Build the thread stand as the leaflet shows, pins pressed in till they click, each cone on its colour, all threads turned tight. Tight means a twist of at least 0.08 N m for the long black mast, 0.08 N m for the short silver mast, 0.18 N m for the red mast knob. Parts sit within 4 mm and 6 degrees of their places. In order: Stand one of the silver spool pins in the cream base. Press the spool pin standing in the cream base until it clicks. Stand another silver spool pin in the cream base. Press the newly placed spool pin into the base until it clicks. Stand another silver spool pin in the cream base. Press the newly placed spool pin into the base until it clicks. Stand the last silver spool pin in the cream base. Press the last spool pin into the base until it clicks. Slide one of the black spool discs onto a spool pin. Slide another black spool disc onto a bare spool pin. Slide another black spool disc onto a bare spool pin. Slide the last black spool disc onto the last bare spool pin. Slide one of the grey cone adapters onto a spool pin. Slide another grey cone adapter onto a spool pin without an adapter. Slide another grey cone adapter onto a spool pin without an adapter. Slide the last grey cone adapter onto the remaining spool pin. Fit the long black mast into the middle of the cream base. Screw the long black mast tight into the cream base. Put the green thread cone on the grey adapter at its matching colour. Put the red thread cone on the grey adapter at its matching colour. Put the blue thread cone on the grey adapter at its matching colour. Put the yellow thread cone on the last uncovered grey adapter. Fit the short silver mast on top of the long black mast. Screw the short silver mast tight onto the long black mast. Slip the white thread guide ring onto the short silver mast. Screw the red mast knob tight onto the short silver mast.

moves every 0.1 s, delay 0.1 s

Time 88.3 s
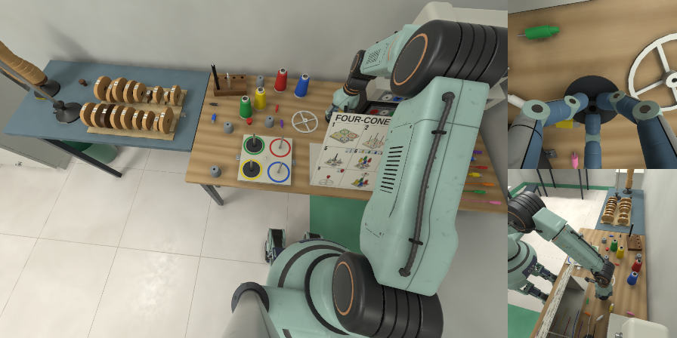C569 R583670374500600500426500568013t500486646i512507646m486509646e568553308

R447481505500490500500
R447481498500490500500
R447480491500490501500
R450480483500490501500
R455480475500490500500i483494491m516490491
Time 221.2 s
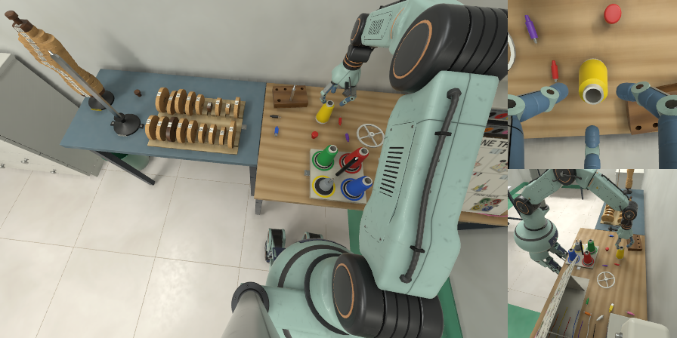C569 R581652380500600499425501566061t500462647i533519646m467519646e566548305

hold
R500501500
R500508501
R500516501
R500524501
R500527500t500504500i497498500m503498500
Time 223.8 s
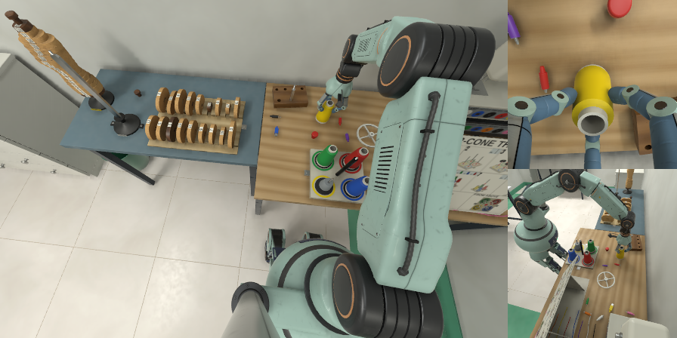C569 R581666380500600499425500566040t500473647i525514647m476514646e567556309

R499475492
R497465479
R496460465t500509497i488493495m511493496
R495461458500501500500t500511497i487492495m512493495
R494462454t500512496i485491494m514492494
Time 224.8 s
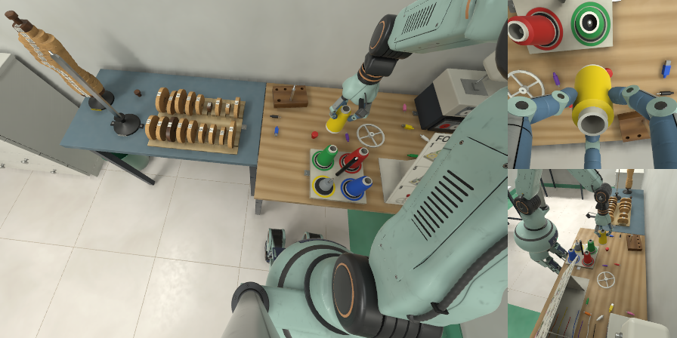C569 R575630342500600501427500568040t500473647i524514647m476514646e560516273

R493494443
R493501443499501501500
R493504443
R493506445499501500500
R493508449
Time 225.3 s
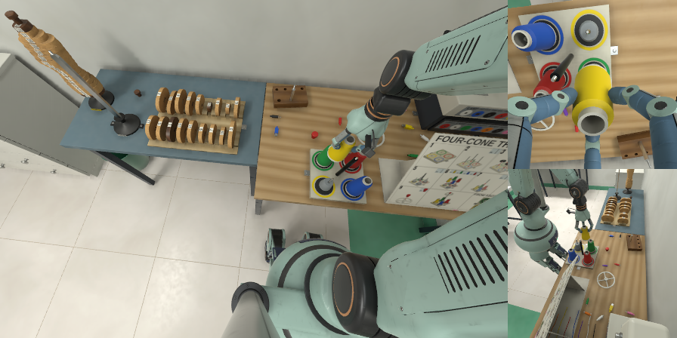C569 R571630314500600501427499569040t500473647i524514647m476514646e557507255

R495508460
R497506474
R499503487499501500500
hold
hold
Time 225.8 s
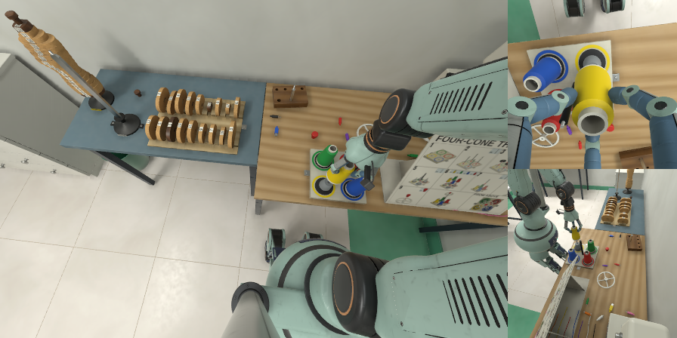C569 R569633298500600500428500570040t500473647i524514647m476514646e555504244

hold
R500504499
R500509498
R500513498
R501516500
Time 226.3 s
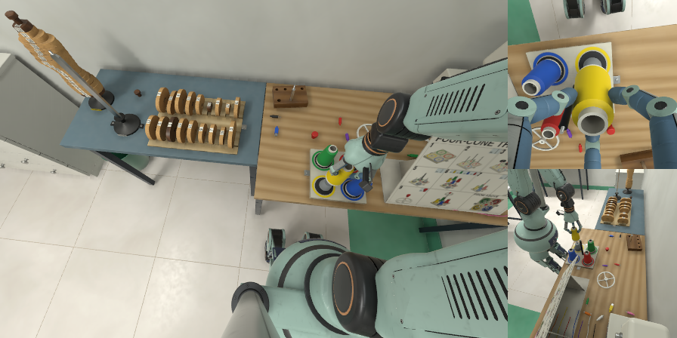C569 R569636298500600500428500570040t500473647i524514647m476514646e555505246

R500521501
R500527500
R500531500
R500534500
R499531501
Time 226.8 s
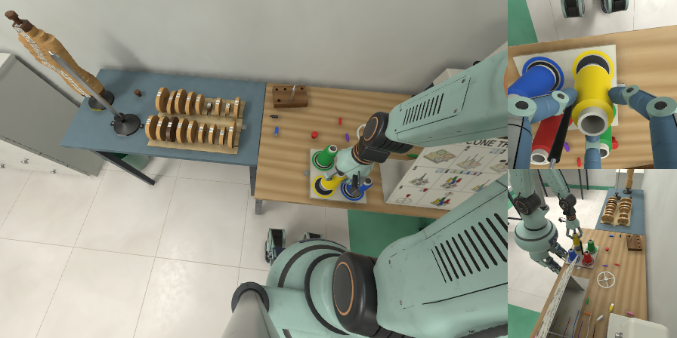C569 R569652298500600500428500570040t500473647i524514647m476514646e559510263

R499526500
R500517500
R500511500
hold
hold
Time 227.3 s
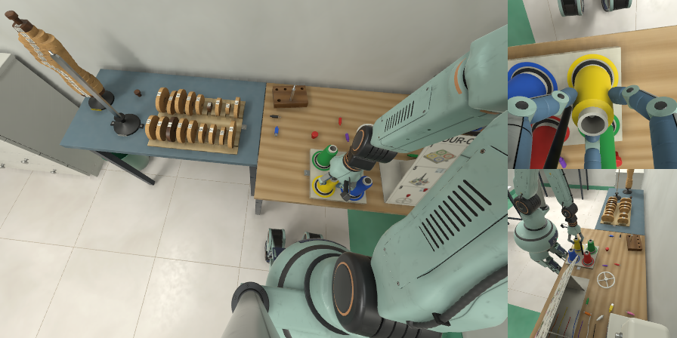C569 R569661298500600500428500570039t500473647i524514647m476514646e561515272

hold
R500500501
Rt500508497i489493496m510493496
R500500501t500503499i496498499m503498499
Rt500499500i501501500m499501500
Rt500497500i503502500m497502500
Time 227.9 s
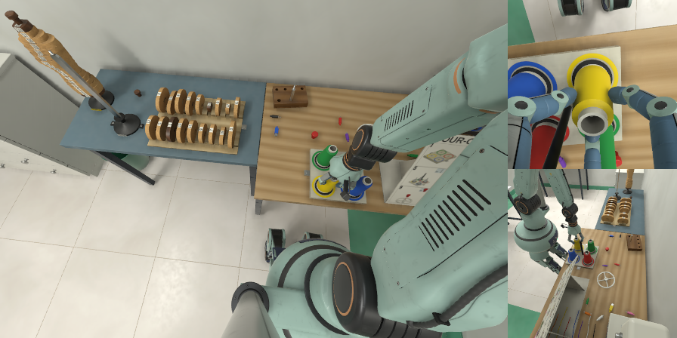C569 R569660298500600500428500570041t500472647i525514647m475515646e561515272

Rt500495500i504502500m496502500
Rt500493500i505503500m495503500
Rt500496500i503502500m497501500
hold
hold
hold
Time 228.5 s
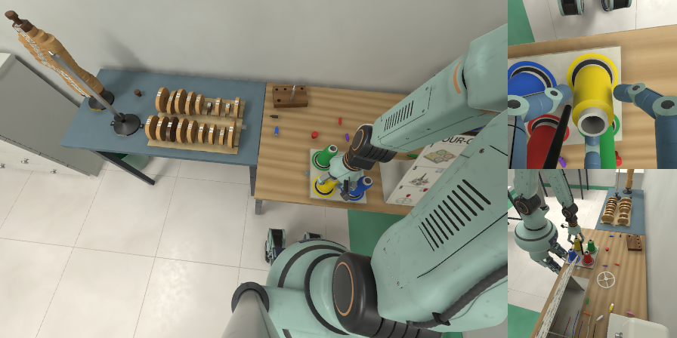C569 R569660298500600500428500570053t500465647i530518647m470517646e561515272

R500486500
R500471501t500506500i494497500m505497500
R500456501500499500500t500502500i498498500m502499500
R498449506500498500500t500506499i493496498m507496499
R494460523500494500500t500505500i495497500m504498500
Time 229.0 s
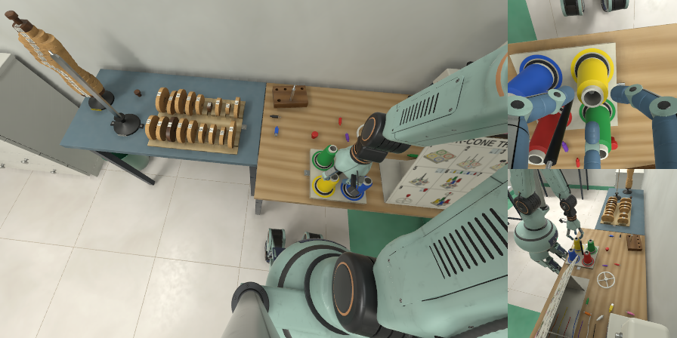C569 R569646299500600500428500569047t500469647i527516647m473516646e559509260

R490478541499490500500m504498500
R488494553499488500500t500504500i497498500m503498500
R486503557500487501500t500501500m501499500
R485507557500487501500t500505498i493496497m506496498
R485508558500488500500t500502500i499499500m502499500
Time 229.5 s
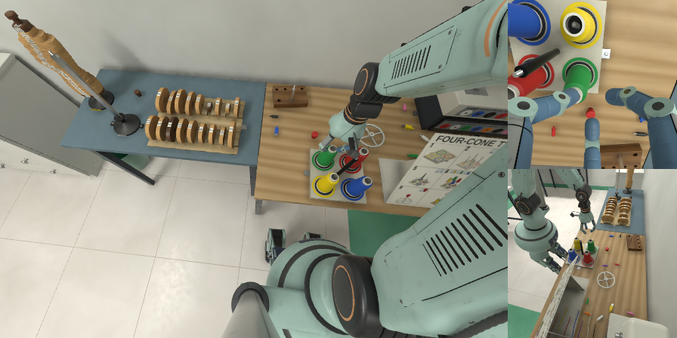C569 R563639326500600499414500551033t500475646i520512646m478512646e556513268

R486508557501488500500t500504499i496498499m504498499
R486508557501488500500t500498501i502501501m498501501
R485508558501487501500t500503499i496498499m504498499
R485508558501487501500t500499501i502501501m499501501
R486508558501487500500
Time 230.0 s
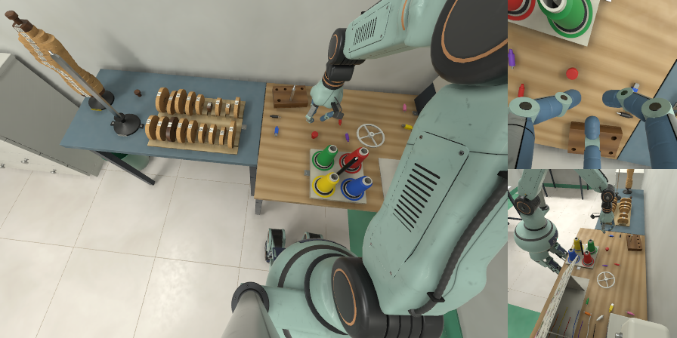C569 R556643354500600499405500532027t500478646i518510645m481511646e555524285

R486508557501488500500
R485508558501488500500
R486508556501488500500
R487508555502488501500
R488507552502489501500
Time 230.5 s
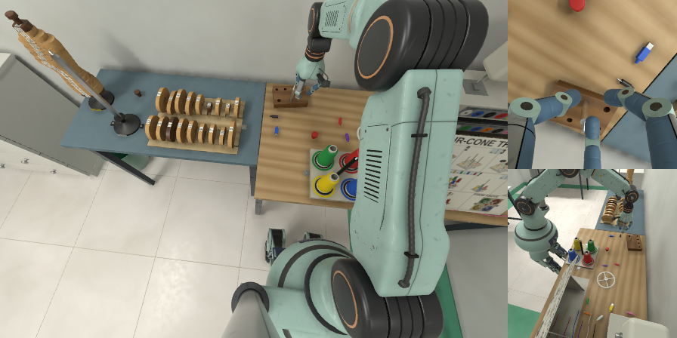C569 R549646385500600499400501510030t500477647i520512646m480512646e551546305

R490506541501492500500
R493504529501495500500
R497502515
R499500505501499500500
hold
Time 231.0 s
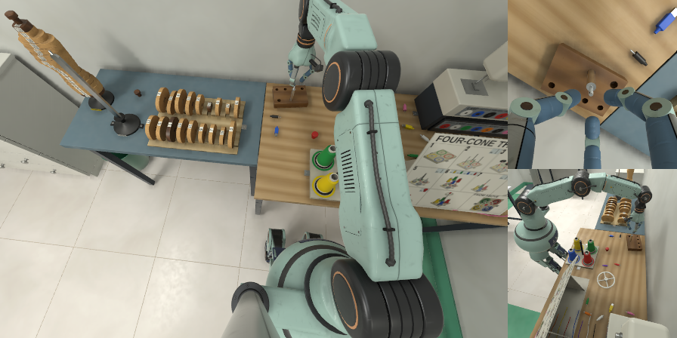C569 R545649401500600499400500499030t500477647i520512646m480512646e549570316

R500500500
R500502500
R501510500
R502519500
R501529500
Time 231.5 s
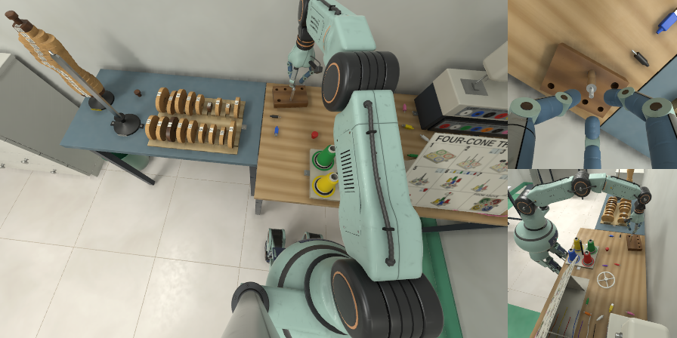C569 R545651401500600500400500499030t500477647i520512646m480512646e549571316

R500534500
R500536500
R500533500t500504500i497498500m503498500
R500528500t500504499i496498499m504497499
R500519500t500503500i497498500m503498500
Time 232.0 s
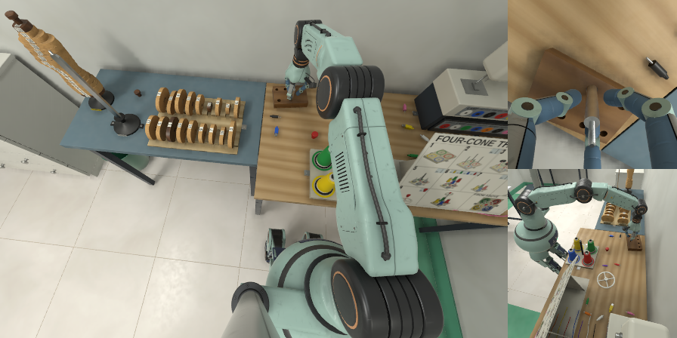C569 R546670401500600499400500499026t500480647i518510646m482510646e549582319

R500510500t500504498i495497498m505497498
Rt500499500i501500500m500501500
Rt500500501i500500501m500501501
Rt500503501i498499501m502499501
hold
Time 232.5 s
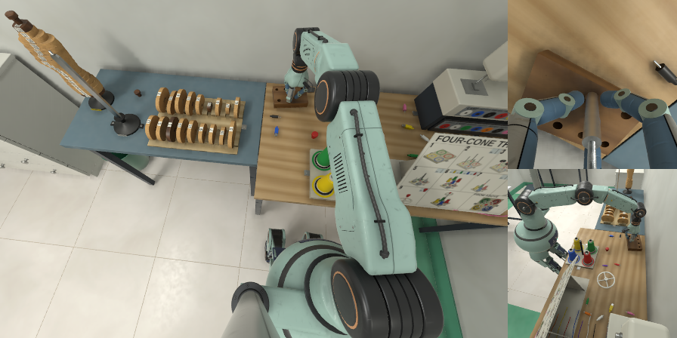C569 R546673401500600500400500499022t500481647i517509646m484510646e549583319

Rt500505500i496498500m504497500
Rt500505500i496498500m504497500
Rt500505500i496498500m504498500
Rt500501500i498499500m501500500
Rt500505497i494497496m506496496
Rt500510494i488493492m512493492
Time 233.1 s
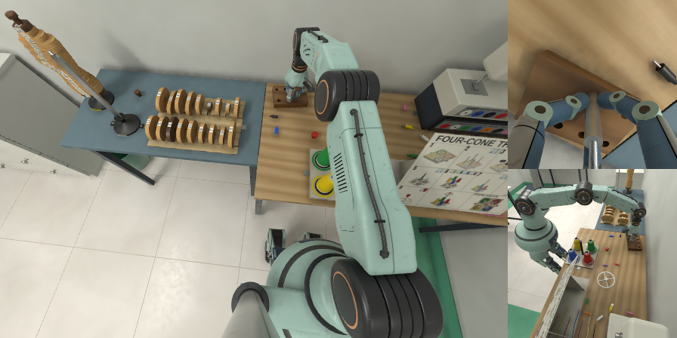C569 R546673401500600500400500499012t500487647i513507647m488507647e549583319

Rt500514492i484491489m517490489
Rt500513493i485491491m516491490
Rt500512494
hold
hold
R500490500
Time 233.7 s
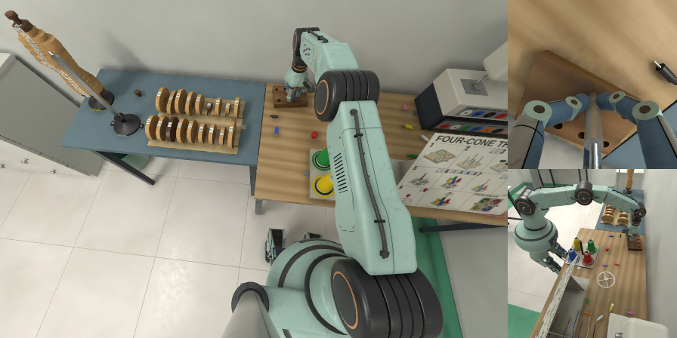C569 R546673401500600500400500499009t500488646i511507646m489507646e549583319

R500480500
R501472497
R504468491
R511466478500499500500
R517468463500498500500
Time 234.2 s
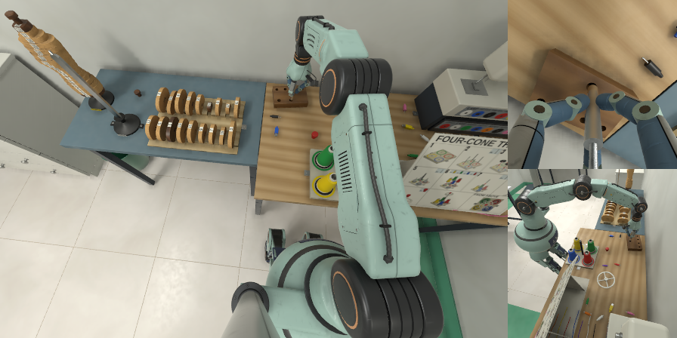C569 R546662399500600500400500499009t500488646i511507646m489507646e549573317

R520473454
R522477450499498500500
R522481450499498500500
R522481449499498500500
R523481449
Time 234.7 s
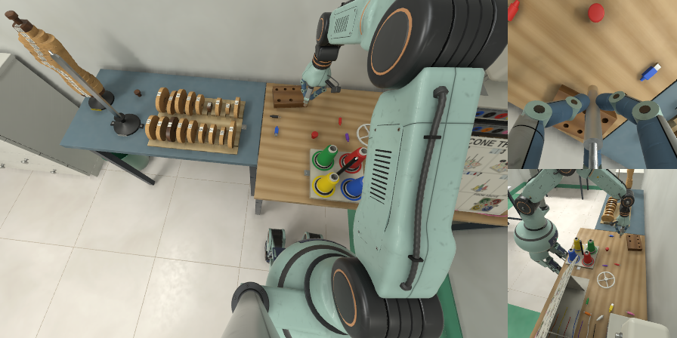C569 R556648376500600501400500495009t500488646i511507646m489507646e555540301

R523481450499498500500
R523482450499498500500
R522482450499498500500
R522481450
R523481451499498500500
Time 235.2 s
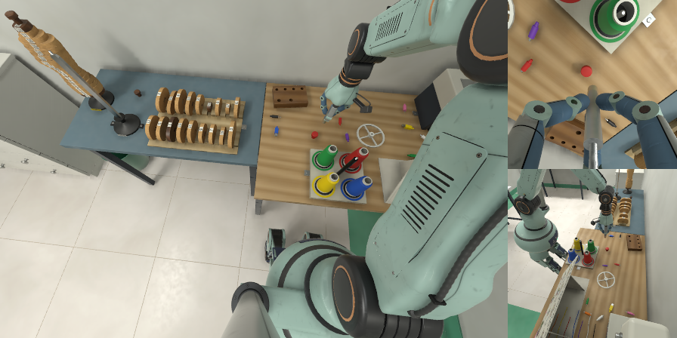C569 R568638348500600501400500492009t500488646i511507646m489507646e559521281

R523481450
R522482450498498499500
R522482452
R520484457499499500500
R516488465499499500500
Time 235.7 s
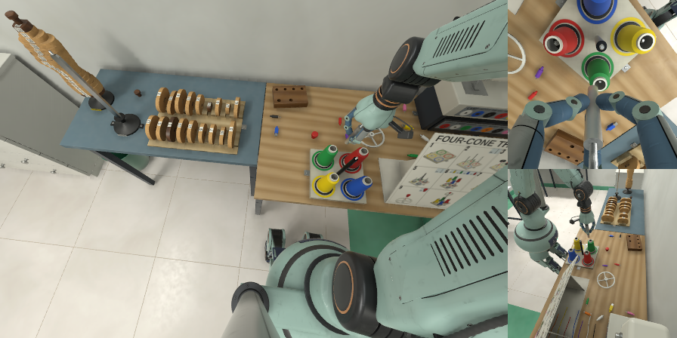C569 R579628321500600501401500489009t500488646i511507646m489507646e559509259

R511492476
R506496488
hold
hold
hold
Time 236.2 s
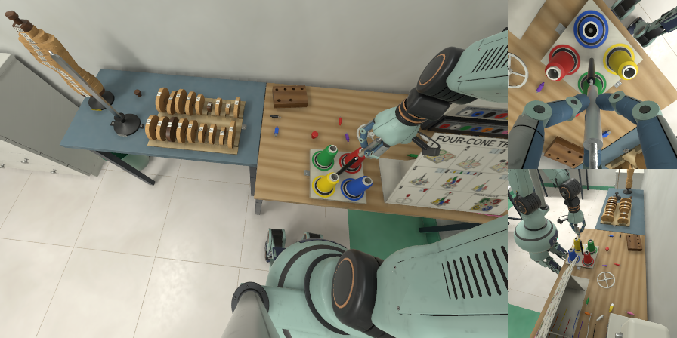C569 R584624310500600500401500488009t500488646i511507646m489507646e558506249

hold
hold
R501501501
R501503501
R501505501
R501506501
